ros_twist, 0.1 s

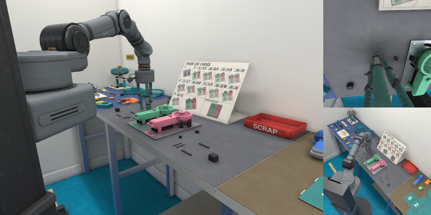R 691 70 26, 0 0 -100, 19 -98 0, 36. Base. Camera -266 -448 319, 88 39 -26, 40 -92 -3

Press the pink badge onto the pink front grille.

twist: {linear: {x: -0.003, y: 0.001, z: -0.013}, angular: {x: 0.00, y: 0.00, z: 0.00}}
gripper: {position: 0.036}
cmd_vel: {linear: {x: 0.000, y: 0.000}, angular: {z: 0.00}}
